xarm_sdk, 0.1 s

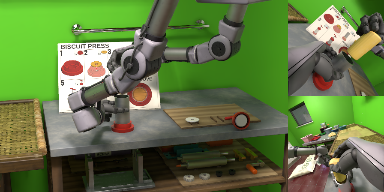R 448 -46 980, -44 69 -58, 78 61 15, 24, tips 15 25 125, 22 63 125, 5 66 126, -11 40 64, -27 38 58. L 449 -39 843, -37 -91 -17, -93 37 0, 47, tips 15 -15 125, 23 -76 126, 5 -77 125, -12 -42 56, -28 -40 51. Base. Camera -571 1296 1349, 55 -79 -27, -83 -56 -1
right.set_servo_cartesian([448.4, -46.4, 980.2, 165.8, -53.6, 139.7])
right.set_gripper_position(217)
right.move_thumb(14.9, 25.3, 125.1)
right.move_index(21.9, 63.2, 125.4)
right.move_middle(5.0, 66.3, 125.8)
right.move_ring(-11.4, 40.5, 64.2)
right.move_little(-27.1, 37.7, 58.1)
left.set_servo_cartesian([449.3, -38.8, 843.2, 179.9, -80.3, -111.8])
left.set_gripper_position(415)
left.move_thumb(14.5, -14.8, 124.6)
left.move_index(23.1, -76.5, 125.6)
left.move_middle(5.0, -77.0, 125.0)
left.move_ring(-11.7, -42.3, 55.6)
left.move_little(-27.7, -39.8, 51.1)
base.move(0.0, 0.0, 0.0)

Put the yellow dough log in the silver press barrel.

right.set_servo_cartesian([448.0, -46.2, 979.4, 164.6, -53.8, 140.7])
right.set_gripper_position(81)
right.move_thumb(15.4, 29.5, 124.5)
right.move_index(21.9, 62.5, 125.3)
right.move_middle(5.0, 62.8, 124.3)
right.move_ring(-11.4, 40.5, 64.4)
right.move_little(-27.2, 37.5, 57.8)
left.set_servo_cartesian([449.2, -38.9, 842.7, 180.1, -80.3, -112.1])
left.set_gripper_position(285)
left.move_thumb(19.4, -58.7, 109.6)
left.move_index(21.2, -54.0, 120.4)
left.move_middle(5.0, -54.5, 117.9)
left.move_ring(-11.6, -42.0, 56.2)
left.move_little(-27.4, -39.9, 51.0)
